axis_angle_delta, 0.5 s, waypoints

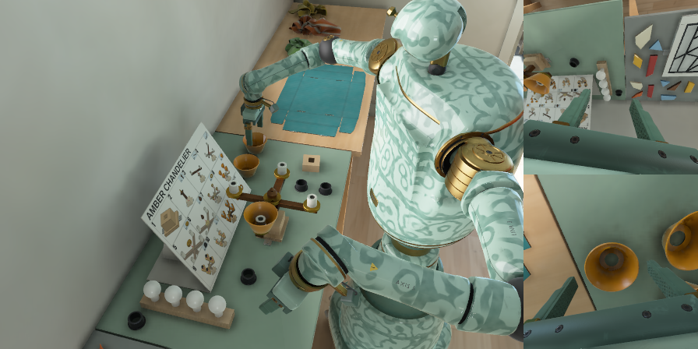R 424 -497 79, 0 0 -100, 44 90 0, 109. L 480 365 325, 35 -33 -88, 68 73 -1, 62. Base. Camera 556 850 1047, -8 -75 -66, -99 13 -3

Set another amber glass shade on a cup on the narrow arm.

right position: 0.2 0.1 -3.0
left position: 0.0 0.0 0.0
base: 0.0 0.0 0.0
